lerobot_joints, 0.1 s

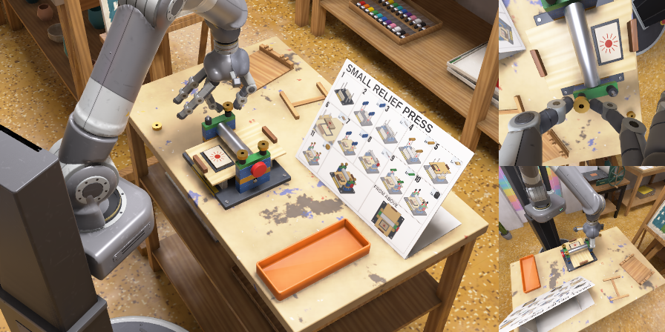R joints 27 26 34 111 -34 57 -137, 555 15 151, 0 1 -100, -75 66 0, 26, tips 0 -26 176, 30 124 157, 0 23 178, -30 125 157. Torso joints 779. Base. Camera -530 -834 1305, 57 41 -71, 58 -81 0
{"j1.pos": 26.7, "j2.pos": 25.7, "j3.pos": 34.0, "j4.pos": 111.1, "j5.pos": -33.6, "j6.pos": 56.9, "j7.pos": -137.1, "grip.pos": 17, "thumb_x.pos": 0.0, "thumb_y.pos": -26.2, "thumb_z.pos": 175.8, "index_x.pos": 30.3, "index_y.pos": 124.5, "index_z.pos": 157.3, "middle_x.pos": 0.0, "middle_y.pos": 22.7, "middle_z.pos": 178.2, "ring_x.pos": -30.3, "ring_y.pos": 124.6, "ring_z.pos": 156.9, "t1.pos": 778.8, "forward.pos": 0.0, "left.pos": 0.0, "turn_left.pos": 0.0}

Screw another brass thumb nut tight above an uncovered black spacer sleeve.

{"j1.pos": 22.8, "j2.pos": 24.7, "j3.pos": 29.3, "j4.pos": 111.0, "j5.pos": -30.4, "j6.pos": 56.1, "j7.pos": -116.6, "grip.pos": 5, "thumb_x.pos": 0.0, "thumb_y.pos": -20.2, "thumb_z.pos": 173.7, "index_x.pos": 30.3, "index_y.pos": 118.5, "index_z.pos": 162.3, "middle_x.pos": 0.0, "middle_y.pos": 10.7, "middle_z.pos": 174.2, "ring_x.pos": -30.3, "ring_y.pos": 117.6, "ring_z.pos": 162.9, "t1.pos": 778.8, "forward.pos": 0.0, "left.pos": 0.0, "turn_left.pos": 0.0}
